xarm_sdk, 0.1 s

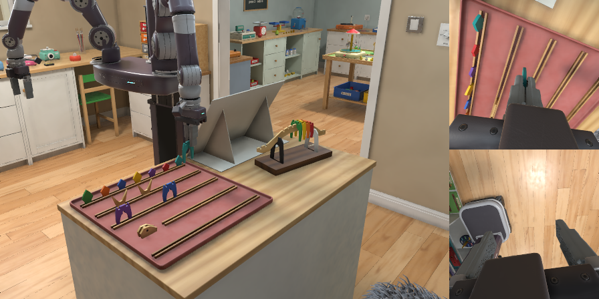R 322 -433 198, 0 0 -100, 0 -100 0, 94. L 235 442 151, 0 0 -100, -5 100 0, 6. Base. Camera 1178 1270 650, -74 -54 -39, -59 81 0
right.set_servo_cartesian([322.2, -432.7, 197.8, -179.9, 0.1, 0.0])
right.set_gripper_position(850)
left.set_servo_cartesian([235.0, 441.8, 151.4, -179.7, 0.2, -177.2])
left.set_gripper_position(51)
base.move(0.0, 0.0, 0.0)

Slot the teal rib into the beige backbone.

right.set_servo_cartesian([322.5, -432.7, 197.8, -180.0, 0.1, 0.0])
left.set_servo_cartesian([202.6, 472.2, 180.8, -179.5, -0.3, -168.2])
left.set_gripper_position(0)
base.move(0.1, -0.1, 0.0)
